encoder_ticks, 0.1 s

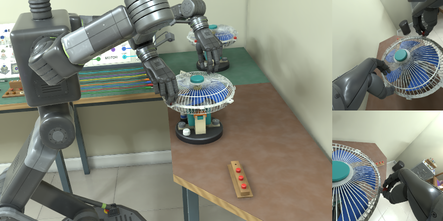R joints 123 30 -122 132 -91 102 -11, 345 -210 192, 8 -5 -100, 27 -96 7, 4, tips 15 37 124, 24 57 125, 6 53 125, -10 43 56, -22 42 51. L joints 80 10 -63 71 85 -74 -22, 526 -71 218, 0 -1 -100, -21 98 -1, 39, tips 15 -20 124, 24 -74 125, 6 -75 125, -10 -40 66, -21 -39 60. Torso joints 314. Camera 110 -1194 688, 19 86 -47, 96 -26 -7
3442,2389,665,3547,1016,3205,1919,4,15,37,124,24,57,125,6,53,125,-10,43,56,-22,42,51,2962,2162,1329,2860,3011,1202,1796,39,15,-20,124,24,-74,125,6,-75,125,-10,-40,66,-21,-39,60,314

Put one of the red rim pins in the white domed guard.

3440,2390,664,3552,1015,3204,1924,0,17,51,119,22,48,122,6,48,123,-11,43,56,-21,41,51,2960,2160,1325,2855,3007,1201,1794,40,15,-20,124,24,-75,126,6,-75,125,-10,-40,66,-21,-39,60,314
